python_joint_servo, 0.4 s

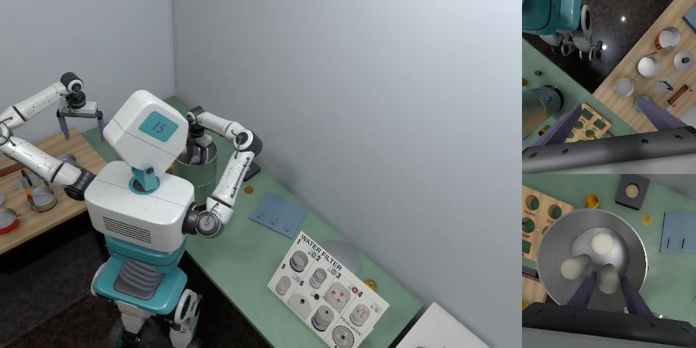R joints 124 11 -117 87 -54 75 80, 459 -27 280, 0 0 -100, -30 -95 0, 56. L joints 10 116 19 113 -54 104 -131, 302 386 406, 0 0 -100, -32 95 0, 128. Torso joints 353. Base. Camera -756 -521 1586, 69 11 -72, 28 -95 11
right.servo_j([2.172, 0.185, -2.049, 1.511, -0.942, 1.312, 1.403])
right.gripper.move(0.056)
left.servo_j([0.171, 2.022, 0.336, 1.979, -0.939, 1.820, -2.282])
left.gripper.move(0.128)
torso.move(0.353)
base.move(0.000, 0.000, 0.000)

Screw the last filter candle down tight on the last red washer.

right.servo_j([2.089, 0.220, -1.931, 1.515, -1.054, 1.389, 0.636])
left.servo_j([0.170, 2.023, 0.337, 1.978, -0.938, 1.820, -2.282])
